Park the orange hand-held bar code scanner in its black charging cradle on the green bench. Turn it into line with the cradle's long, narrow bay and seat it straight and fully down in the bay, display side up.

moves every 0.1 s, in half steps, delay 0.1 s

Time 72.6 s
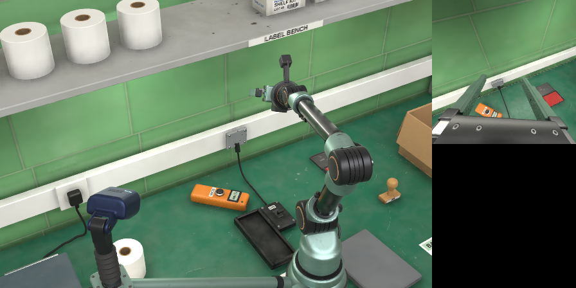C538 R530707567483552584598519508080

hold
R494510500497504510500
R484526499491510522500
R471544498486516535500
R463558498483522545500
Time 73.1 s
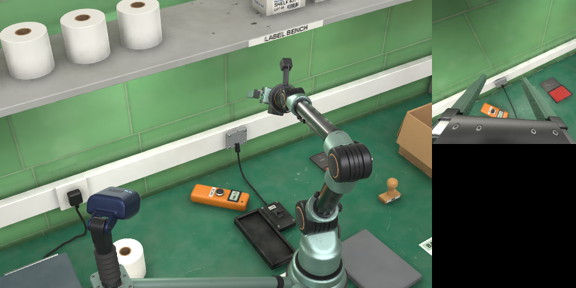C538 R528711567482553583595530501080

R459566496479524550500
R459566496477526550500
R459566496473528548500
R457566496470530547500
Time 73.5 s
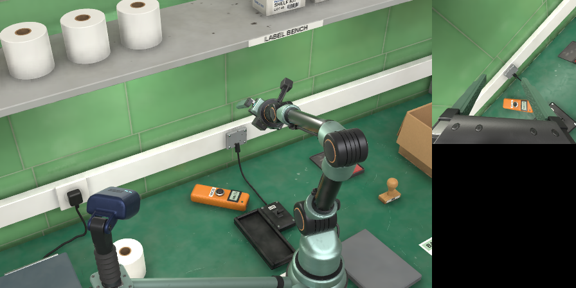C538 R519725567477559577576561476080

R457564496469530543500
R460564495467532540500
R462564493463534535500
R462564493458534529500
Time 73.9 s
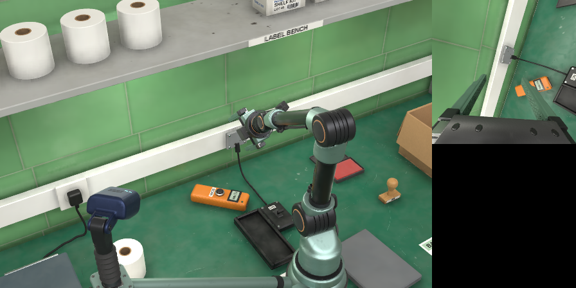C538 R511740566474569567544571444080

R465562492457536525500
R465562490455538518500
R469562491452538513500
R472562490454538507500
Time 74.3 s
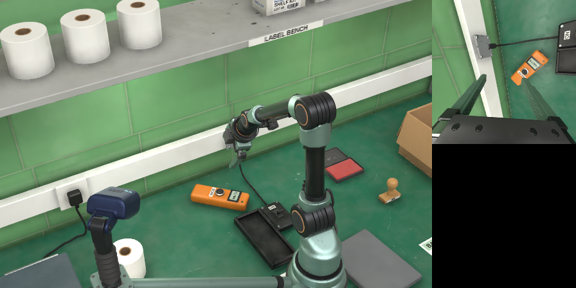C538 R504754564478585548513551415080

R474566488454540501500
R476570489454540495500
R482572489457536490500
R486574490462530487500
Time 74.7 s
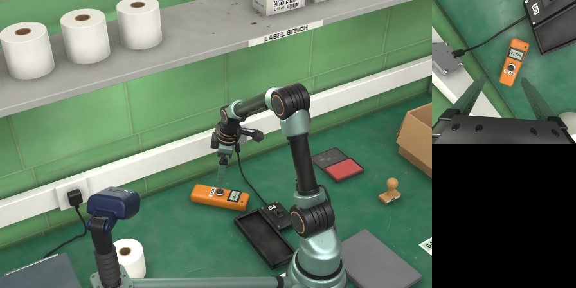C538 R499769562490598520485518403080

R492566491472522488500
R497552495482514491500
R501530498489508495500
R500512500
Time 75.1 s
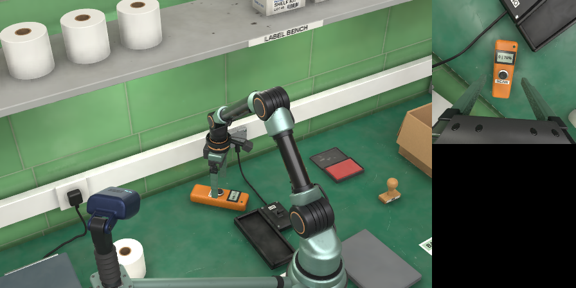C538 R497782560500600501471500404080

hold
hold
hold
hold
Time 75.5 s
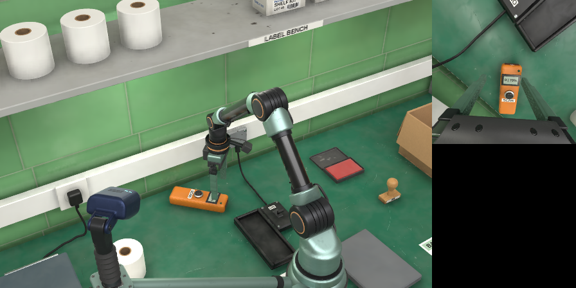C538 R497782560500600500471500404080

R496500499
R477506500
R458512500500498500500
R452514499
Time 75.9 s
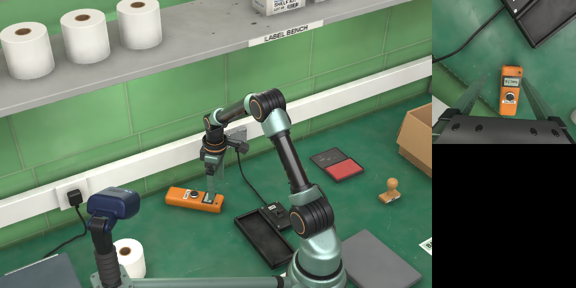C538 R494783560500600500471500404080

R452518499500498500500
R457524498
R465528500
R477526502502498501500
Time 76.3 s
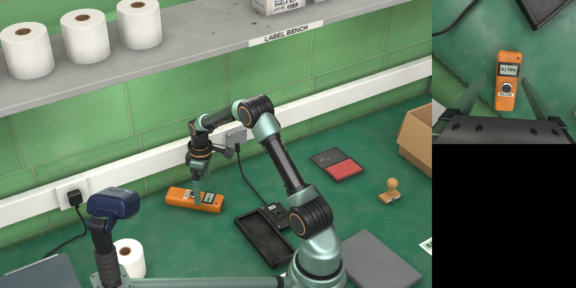C538 R484788560500600500472500404080

R489522501
R496512499
hold
hold
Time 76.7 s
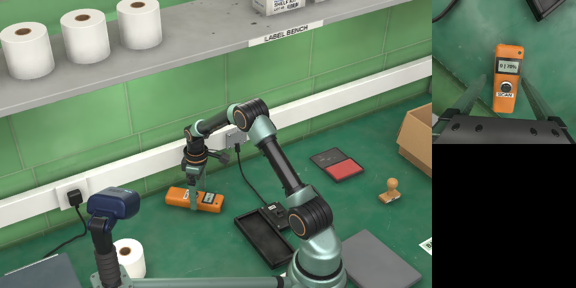C538 R482792560500600500473500404080

R500500500
hold
R492500498
R486502498
R488502499
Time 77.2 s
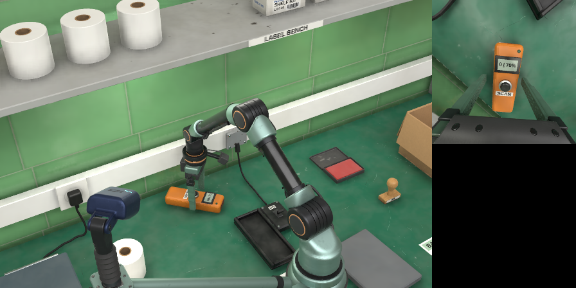C538 R480792559500600500473500404080

R492500500
hold
R498500499
hold
hold
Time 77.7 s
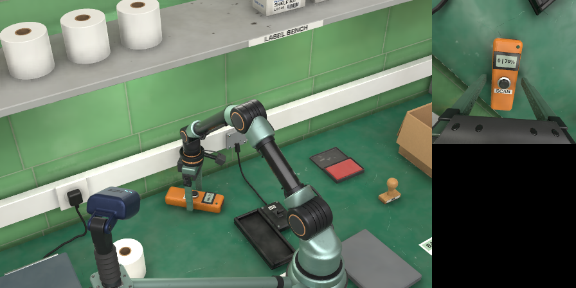C538 R479792559500600500473500404080

R500500500500500500460
R500500500500500500460
R500500500500500500460
R500500500500500500490
R500496500500500500490
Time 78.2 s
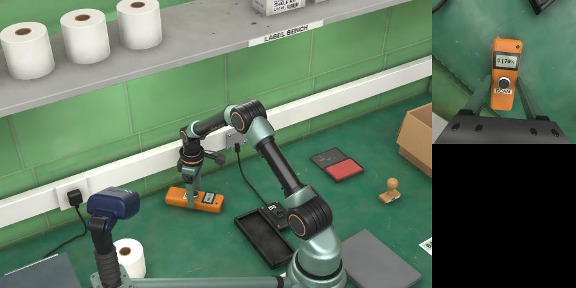C538 R479792559500600500473500404056

R505478497500502500490
R514454489500506500500
R538436471500516500500
R564430452500526500500
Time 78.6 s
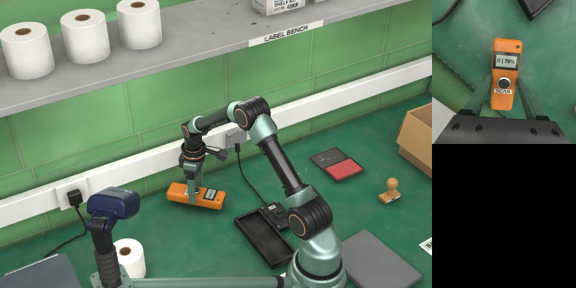C538 R481785557500600500469500405056

R581444438498532499500
R589464430498538499500
R595482426498542499500
R597494424498544499500
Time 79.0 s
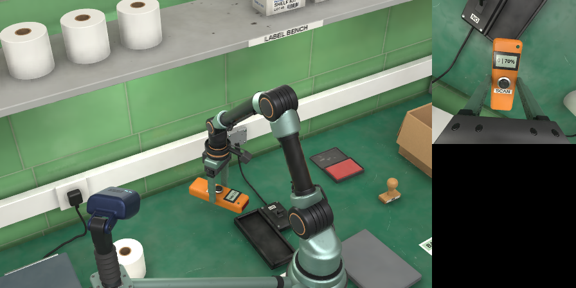C538 R499775543499600501446501416056

R597502424498546499500
R597510426498546499500
R583520437498542499500
R566528451498536499500
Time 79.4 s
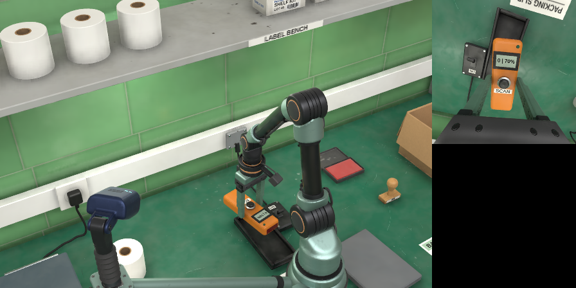C538 R520776527499600501421500439056

R543532467498524499500
R522532481498514499500
R508520494
R502506499
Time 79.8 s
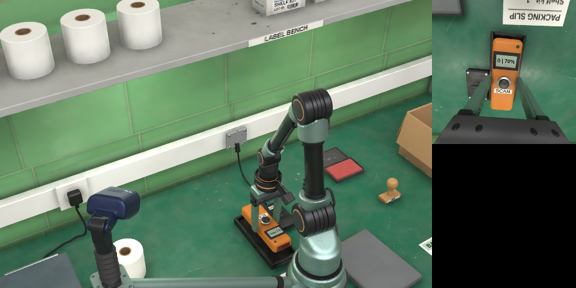C538 R528783521500600500412500453056

hold
hold
R500512500
R500524500
R500526500
